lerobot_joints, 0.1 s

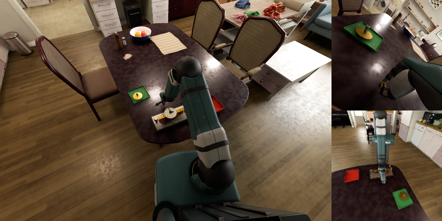R joints -13 56 104 -16 0, 615 141 37, -1 0 -100, 98 22 -1, 4, tips 15 33 124, 16 60 125, 6 45 63. Torso joints 675. Base. Camera 10 168 863, 54 -4 -84, -8 -100 0
{"j1.pos": -12.8, "j2.pos": 56.2, "j3.pos": 103.6, "j4.pos": -16.5, "j5.pos": 0.1, "grip.pos": 5, "thumb_x.pos": 15.2, "thumb_y.pos": 32.8, "thumb_z.pos": 124.2, "index_x.pos": 15.8, "index_y.pos": 59.6, "index_z.pos": 125.5, "middle_x.pos": 6.4, "middle_y.pos": 44.9, "middle_z.pos": 62.5, "t1.pos": 675.2, "forward.pos": 0.0, "left.pos": 0.0, "turn_left.pos": 0.0}

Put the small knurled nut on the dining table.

{"j1.pos": -12.8, "j2.pos": 59.1, "j3.pos": 101.6, "j4.pos": -17.7, "j5.pos": 0.1, "grip.pos": 0, "thumb_x.pos": 16.1, "thumb_y.pos": 42.8, "thumb_z.pos": 121.2, "index_x.pos": 17.3, "index_y.pos": 49.2, "index_z.pos": 121.7, "middle_x.pos": 6.4, "middle_y.pos": 44.9, "middle_z.pos": 62.4, "t1.pos": 675.2, "forward.pos": 0.0, "left.pos": 0.0, "turn_left.pos": 0.0}
